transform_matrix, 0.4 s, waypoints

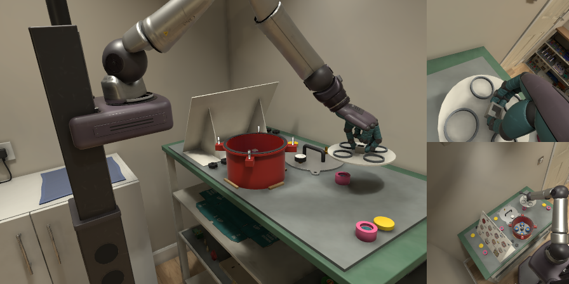R 608 -333 146, 13 5 -99, 44 -90 1, 20, tips 15 30 124, 23 64 125, 6 64 125, -10 42 56, -22 41 51. Base. Camera -138 -818 471, 45 83 -33, 86 -50 -8
matrix: 0.891 0.436 0.129 0.608 0.434 -0.900 0.047 -0.333 0.137 0.014 -0.990 0.146; gripper: 0.020; thumb: 0.015 0.030 0.124; index: 0.023 0.064 0.125; middle: 0.006 0.064 0.125; ring: -0.010 0.042 0.056; little: -0.022 0.041 0.051
base: 0.000 0.000 0.000

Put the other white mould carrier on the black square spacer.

matrix: 0.572 0.817 0.079 0.520 0.809 -0.577 0.114 -0.223 0.138 -0.001 -0.990 0.203; gripper: 0.005; thumb: 0.017 0.051 0.117; index: 0.022 0.053 0.122; middle: 0.006 0.053 0.121; little: -0.021 0.041 0.051
